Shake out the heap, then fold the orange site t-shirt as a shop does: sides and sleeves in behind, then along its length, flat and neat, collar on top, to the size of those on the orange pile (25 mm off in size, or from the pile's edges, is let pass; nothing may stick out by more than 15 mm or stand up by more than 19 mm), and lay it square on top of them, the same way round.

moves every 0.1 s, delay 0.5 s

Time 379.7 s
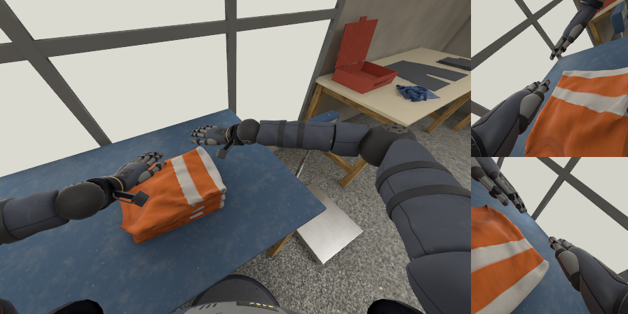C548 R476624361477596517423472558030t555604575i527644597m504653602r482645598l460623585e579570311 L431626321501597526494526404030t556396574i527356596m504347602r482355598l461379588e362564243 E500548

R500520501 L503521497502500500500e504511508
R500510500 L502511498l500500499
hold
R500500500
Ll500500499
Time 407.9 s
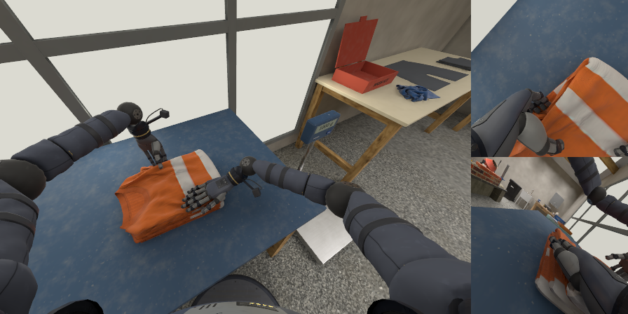C548 R475658320462590480420457458030t555604574i527644597m504654602r482645597l460623585e572604299 L424635352531571436521430432069t515495624i521410625m504411625r487410621l472409608e388574290 E500548

L488500493
L488500493
Rm500499502 L489500494
Rm500498502 L489500494
Rm500499502 L490500495499501501500
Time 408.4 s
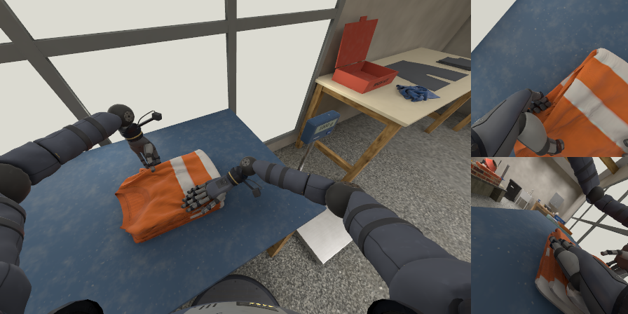C548 R475658320462590480420457458030t555604574i527644597m504653601r482645597l460623585e572604299 L419635349530571436521430432069t515495624i521410625m504411625r487410621l472409608e384572287 E500548

L492500496
L495500498500500500500
hold
L500500499
hold
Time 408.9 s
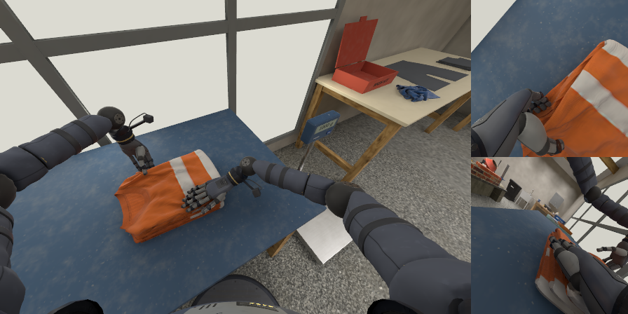C548 R475658320462590480420457458030t555604574i527644597m504653602r482645597l460623585e572604299 L412635346530571436521430432069t515495624i521410625m504411625r487410621l472409608e381572283 E500548

Li500501500
hold
hold
hold
hold
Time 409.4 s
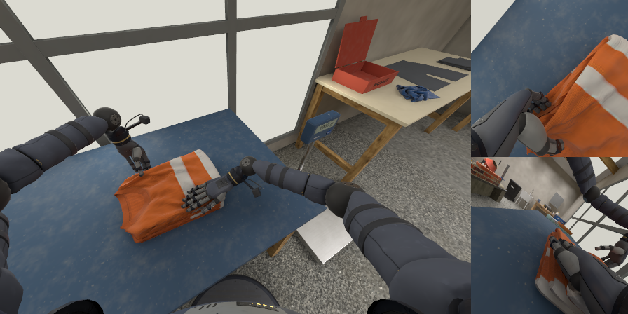C548 R475658320462590480420457458030t555604574i527644597m504653602r482645597l460623585e572604299 L411635345530571436521429432069t515495624i521410625m504411625r487410621l472409608e380572282 E500548

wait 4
L498499503
L495498507
Rm500500501 L493497512
L491496514
L489495514500500501500
L487495513
L487495513
L486494512
L486492506
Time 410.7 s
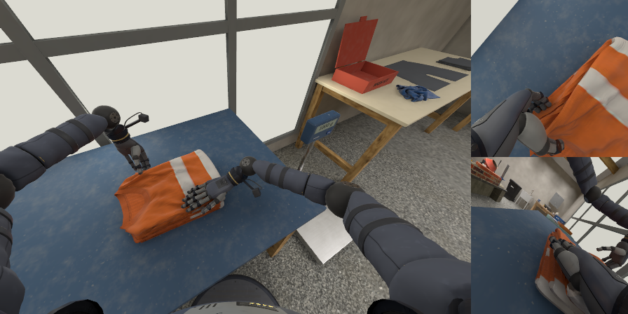C548 R475658320462590480420457458030t555604574i527644597m504654602r482645597l460623585e572604299 L408634349530570436521429432069t515495624i521411625m504411625r487410621l472409608e383572286 E500548

Rm500499500 L486490500499501501500
L485489496
Rm500499499 L485489496500501501500
Rm500499499 L485489496500501501500
Rm500499499 L486489495
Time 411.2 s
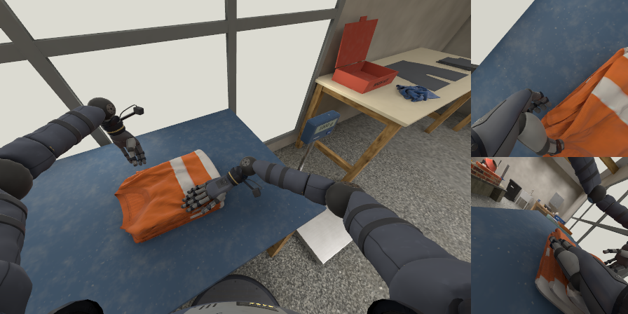C548 R475658320462590480420457458030t555604574i527644597m504654602r482645597l460623585e572604299 L401631355529571436522429433069t515495624i521411625m504411625r487410621l472409608e387570290 E500548

Rm500499498 L489491496500501501500
L492493498
Rm500502494 L496496499
hold
Rm500500498
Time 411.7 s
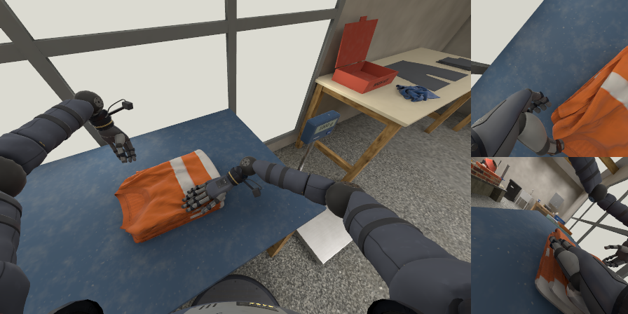C548 R475658320462590480420457458029t555604574i527644597m504652604r482645597l460623585e572604299 L393625353527570434521429433069t515495624i521411625m504411625r487410621l472409608e385567289 E500548

Rm500499502r500500501
Rm500499503
hold
Rm500498503
Rm500498504
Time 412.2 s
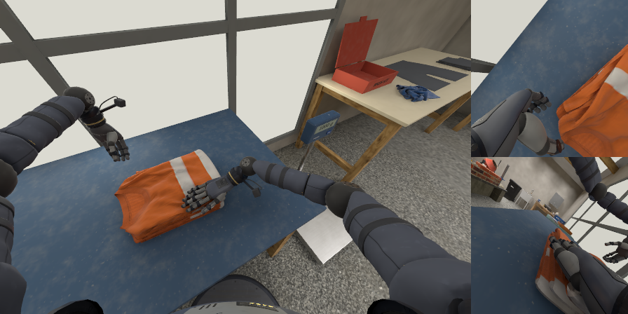C548 R475658320462590480420457458030t555604574i527644597m504654598r482645597l460623585e572604299 L390623352526571434522429432069t515495624i521411625m504411625r487410621l472409608e384566288 E500548

hold
Rm500500502
hold
hold
Rm500501499
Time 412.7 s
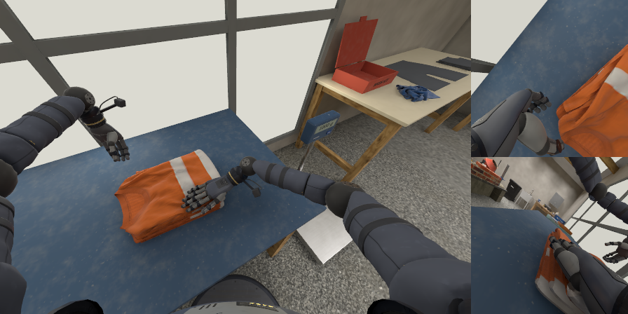C548 R475658320462590480420457458030t555604574i527644597m504653601r482645597l460623585e572604299 L390623352526571434522429432069t515495624i521411625m504411625r487410621l472409608e384566288 E500548

Rm500501498
hold
Rm500501498
hold
hold
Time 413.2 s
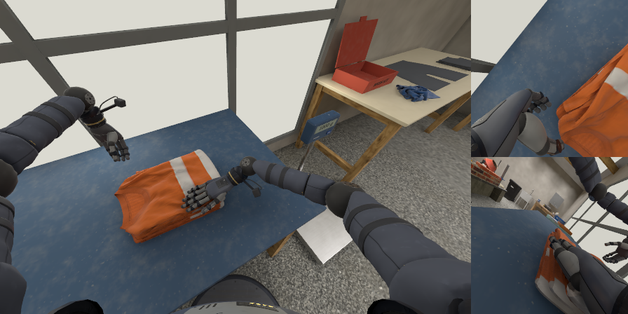C548 R475658320462590480420457458030t555604574i527644597m504654602r482645597l460623585e572604299 L390623352526571434522429432069t515495624i521411625m504411625r487410621l472409608e384566288 E500548

hold
Rm500502496
Rm500502496
Rm500502495
Rm500503494
Rm500503493
Rm500499500
Rm500499503
Rm500499503
Rm500498503
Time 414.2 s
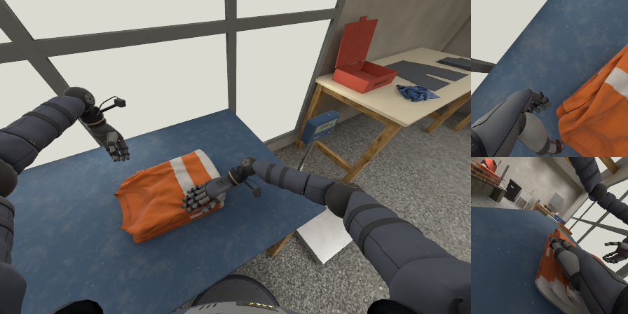C548 R475658320462590480420457458031t555604574i527644597m504655599r482645597l460623585e572604299 L390623352526571434522429432069t515495624i521411625m504411625r487410621l472409608e384566288 E500548

Rm500498503
hold
Rm500499502
Rr501499500
hold
